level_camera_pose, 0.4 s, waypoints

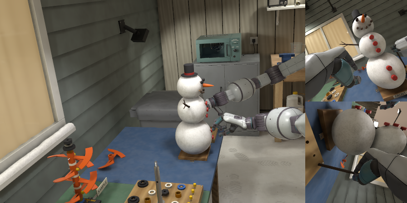R 142 764 1928, -91 31 29, -34 -11 -93, 0, tips 22 48 153, 24 71 154, 9 54 85. L 274 723 1561, -61 72 33, 71 68 -17, 12, tips 22 -35 153, 23 -81 155, 9 -54 93. Base. Camera 914, -3 32 95, 99 10 0
R536691732409531529466489407000t500500500i500500500m500500500 L569681640439572533571568483012t500500500i500500500m500500500 B500500500

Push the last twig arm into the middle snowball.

R536675734413536534458483411000t501508498i501492497m500500494
